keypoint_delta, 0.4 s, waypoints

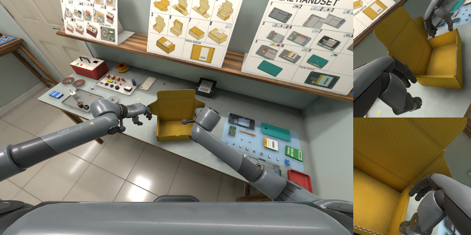R 113 589 388, 1 100 1, 10 -1 100, 59, tips 16 8 123, 27 84 125, 6 84 125, -16 83 121. L -165 557 384, 11 99 10, -71 15 -68, 32, tips 17 -23 123, 26 -71 125, 6 -71 125, -15 -71 121. Base. Head 0 54. Camera 1470, 0 81 58, 100 0 0

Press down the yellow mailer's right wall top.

R506504498496500504496500496t502503501i500500500m500500500r500500500 L494500495504500504496500500t500500500i500499500m500500499r500500499 B500500500 E500499
